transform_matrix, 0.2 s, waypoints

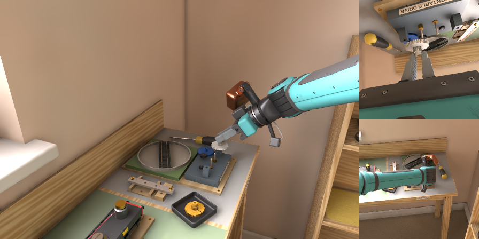R 494 -496 108, 75 -4 -66, 4 100 -1, 12. Camera 338 214 494, 34 -84 -42, -93 -37 -1
matrix: -0.661 0.042 0.749 0.494 0.022 0.999 -0.036 -0.496 -0.750 -0.007 -0.661 0.108; gripper: 0.012

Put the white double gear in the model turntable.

matrix: -0.660 0.040 0.750 0.504 0.023 0.999 -0.033 -0.455 -0.751 -0.005 -0.660 0.104; gripper: 0.007
